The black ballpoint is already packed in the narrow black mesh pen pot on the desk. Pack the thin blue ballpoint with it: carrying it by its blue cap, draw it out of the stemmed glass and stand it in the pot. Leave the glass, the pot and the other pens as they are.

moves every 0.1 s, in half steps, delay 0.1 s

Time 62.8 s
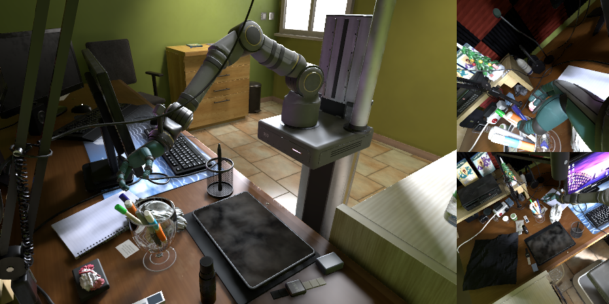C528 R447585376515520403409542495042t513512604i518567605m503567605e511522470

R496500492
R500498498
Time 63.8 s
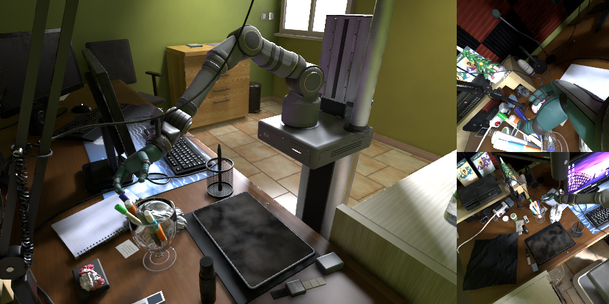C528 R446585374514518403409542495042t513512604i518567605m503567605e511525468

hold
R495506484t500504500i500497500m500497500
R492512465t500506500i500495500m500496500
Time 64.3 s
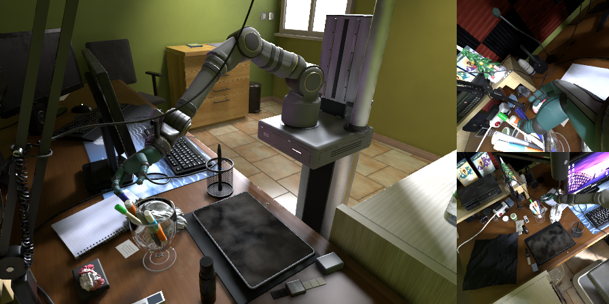C528 R445586371514518403409542495037t513515604i518564605m504564605e510527466

R498508466t500504499m500499500
R501504476t501515497i500490498m500495499
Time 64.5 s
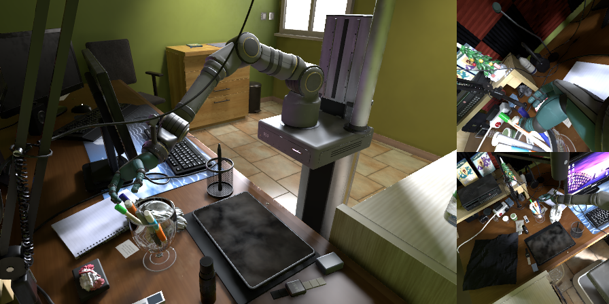C528 R445587367514517403409542495032t513518604i518561605m504562605e509530464

Rt500501500i500498500m500500501
Rt500509498i500493498m500496499
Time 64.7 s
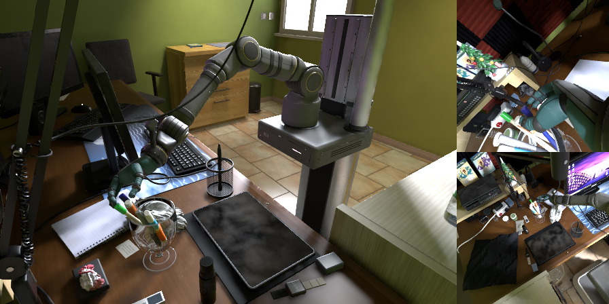C528 R445588365514517402409542495025t513522604i518558605m504561605e509532462

Rt499493502i500505501m500500501
hold
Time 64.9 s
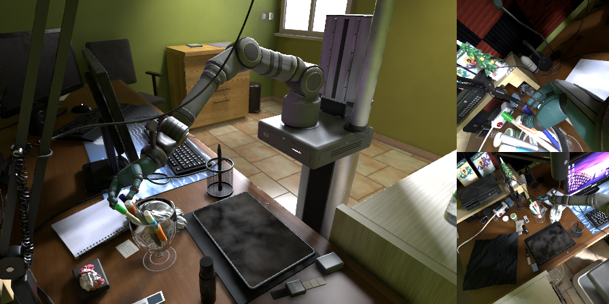C528 R445588364514517402409542495021t513524603i518555605m504560605e509532462

Rt499492501i500505501
Rt500502500i500498500m500497500
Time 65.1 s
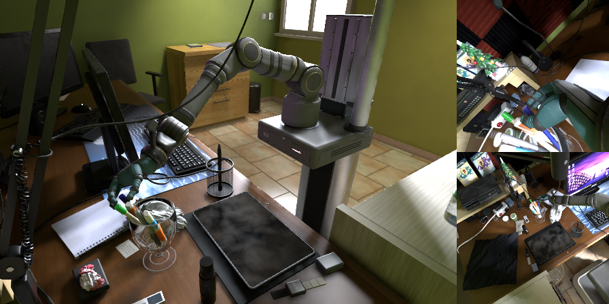C528 R445588364514517402409542495024t513521604i518558605m504559605e509532462

R500498502t500507500i500493500m500494500
R500496504t500506500i500492500
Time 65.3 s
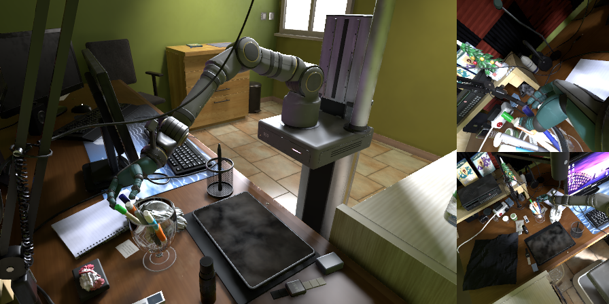C528 R445588364514517402409542495028t512519605i518559605m504559605e509532462

Rt500505500i500495500m500495500
Rt500505500i500495500m500494500
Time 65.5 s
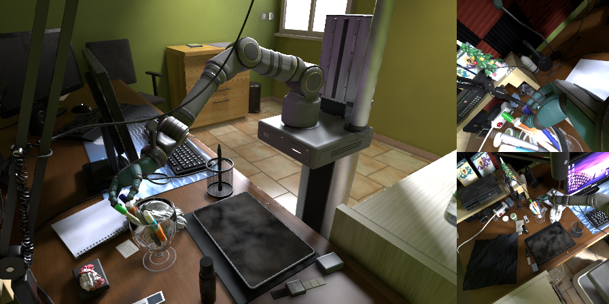C528 R445588364514517402409542495018t512524605i518554605m504555606e509532462

Rt500503499i500498499m500499499
Rt501505498i500498499m500499499
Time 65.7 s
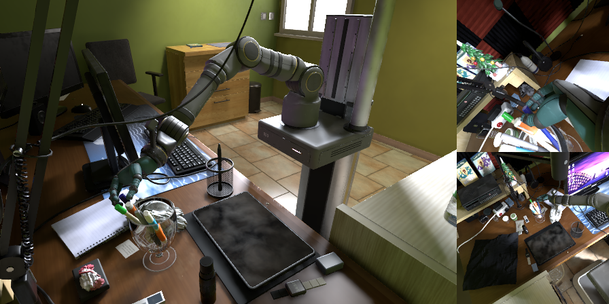C528 R445587364514517402409542495014t512525605i518551605m504552606e509532462

Rt501506498i500497499m500499499
Rm500498500
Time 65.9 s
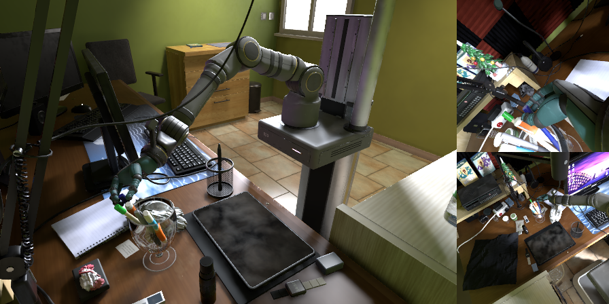C528 R445587364514517402409542495011t513527604i518550605m504551605e509532462

Ri500496499
hold
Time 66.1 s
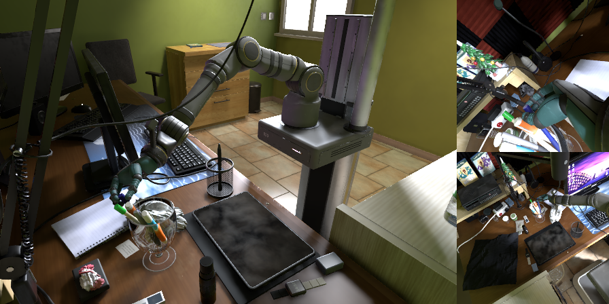C528 R445587364514517402409542495010t513528604i518550605m504551605e509532462

hold
R492482498500500498500t500504499
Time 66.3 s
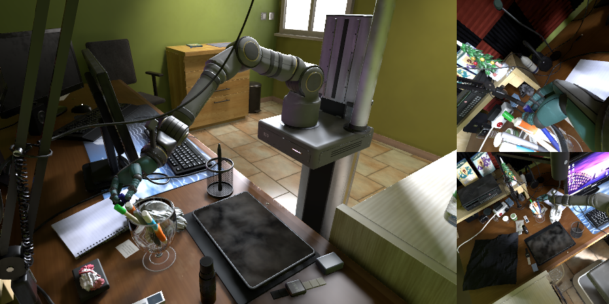C528 R445587364514517402409542495009t513528604i518550605m504550605e509532462

R484462495
R470436492
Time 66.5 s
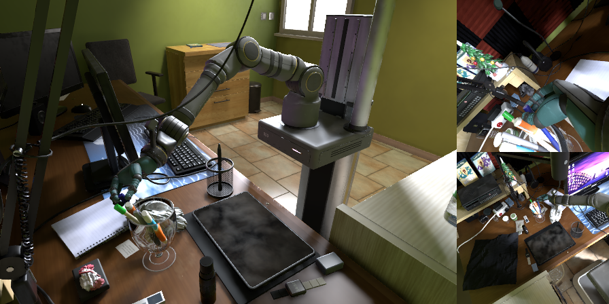C528 R445587364514517402410542495009t513528604i518549605m504550605e509532462

R462422492
R464410492498500506500
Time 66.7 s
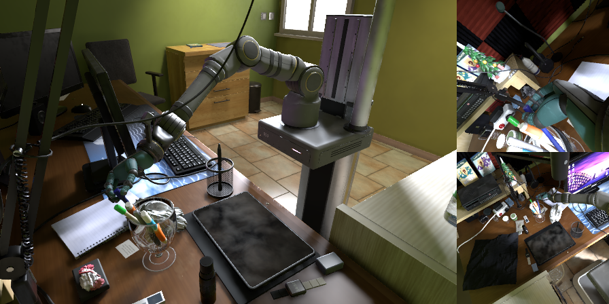C528 R443583363514517402410543495009t513528604i518549605m504550605e509532463

R474404494495500514500
R492394508493502524500
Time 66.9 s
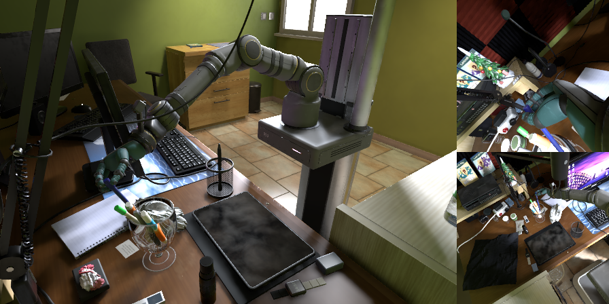C528 R439575363514517402409542494009t513528604i518549605m504550605e511530461

R509390521490500531500
R530408536490498531500e508438565
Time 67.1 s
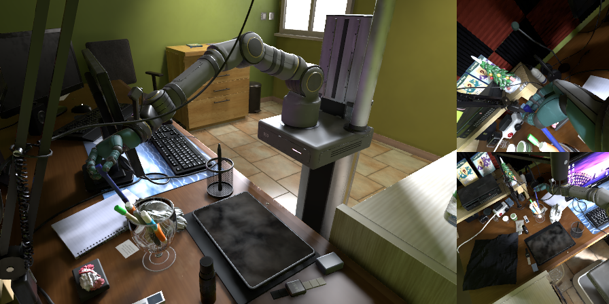C528 R438567362513516402407536494009t513528604i518549605m504550605e512528462

R543434547490496527500e527430550
R551454553491498523500e542426533
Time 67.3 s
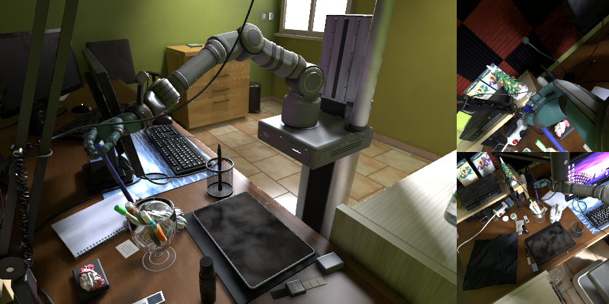C528 R440557365511514402404527493009t513528604i518549605m504550605e512523468

R558464566488496525500
R569468582486494527500
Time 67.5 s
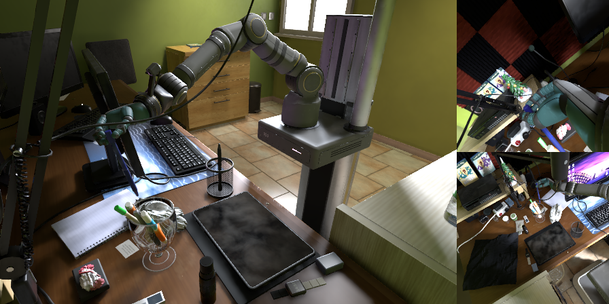C528 R444553369512512401402520491009t513528604i518549605m504550605e515516471

R578474599484490527500
R582478607484488525500m500498499
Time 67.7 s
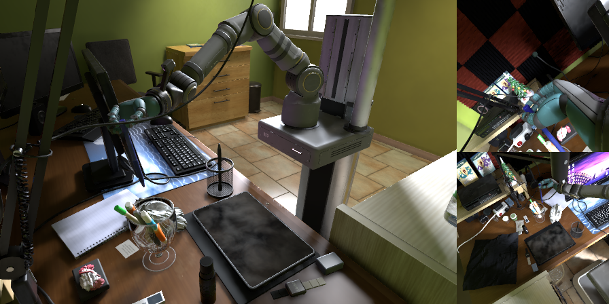C528 R450550375512509401401512489009t513528604i518549605m504550605e520510474

R577486613487484517500
R571490614491482510500
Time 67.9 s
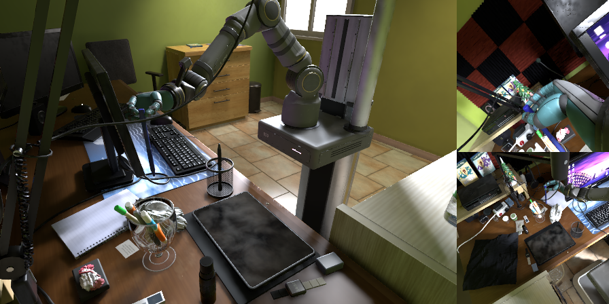C528 R457548384514506401401503486009t513528604i518549605m504550605e525504478

R565496618492480502500
R563498620494480498500
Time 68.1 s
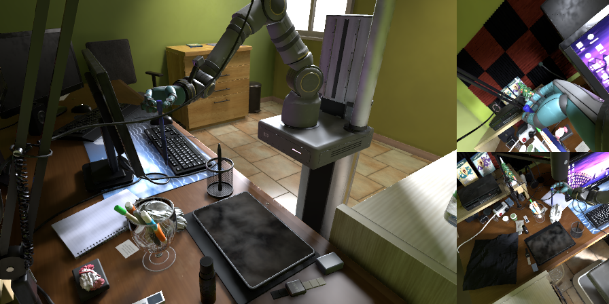C528 R463547394518504402402498482009t513528604i518549605m504550605e530500482

R561502622492480498500
R561504622492480498500
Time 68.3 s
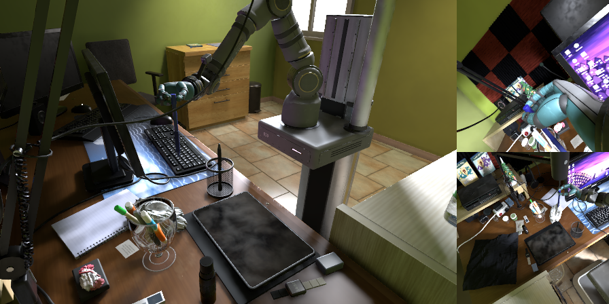C528 R469546404523502403403498477009t513528604i518549605m504550605e534497486

R557508620492482498500
R553510615494482496500
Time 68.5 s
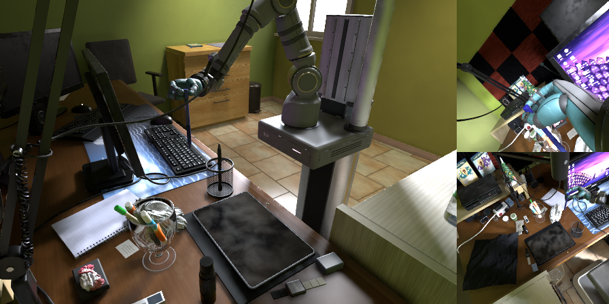C528 R475547415528500404404498472009t513528604i518549605m504550605e538495488

R548510603494482496500
R543510591496484498500
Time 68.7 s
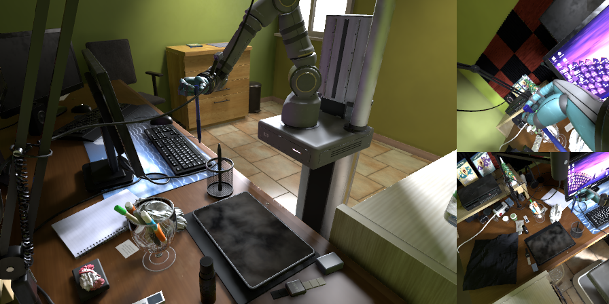C528 R480547425532498405405498468009t513528604i518549605m504550605e541494490

R535510576496486498500
R530508566496488498500
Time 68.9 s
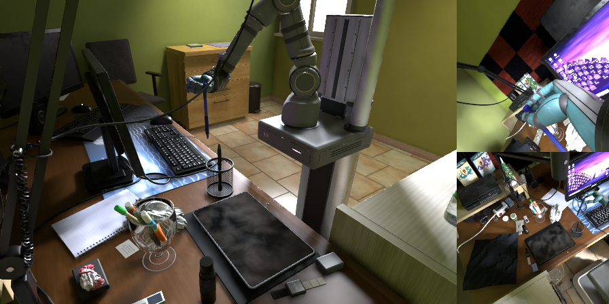C528 R484548433536496407407498464009t513528604i518549605m504550605e542494492

R519506545
R511504525
